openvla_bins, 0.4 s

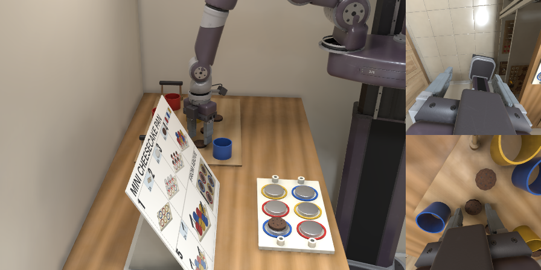R -9 5 1457, 0 88 48, -76 -31 57, 53. L 658 52 967, 0 88 47, -95 -15 28, 94. Base. Camera 1594, 0 -88 -47

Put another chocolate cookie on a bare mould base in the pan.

128 138 134 128 128 128 145 128 128 128 128 128 128 255 128 128 128
